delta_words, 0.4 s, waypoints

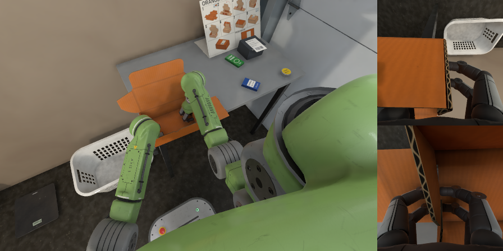R 15 722 474, -1 100 4, -91 0 -41, 0, tips 19 -8 127, 18 5 126, -18 6 128, -18 -6 128. L -182 705 362, -17 91 38, -91 0 -42, 6, tips 19 13 127, 18 -9 123, -18 -9 125, -18 12 129. Base. Camera 1518, 0 86 51, 100 0 0

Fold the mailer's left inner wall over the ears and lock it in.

R right 1 down 12 near 3 tipnear 1t500513494i500482489m500478485r500522485 L left 6 near 2 tipaway 0 close 6t500490493i500514490m500515493r500478482 B500500500
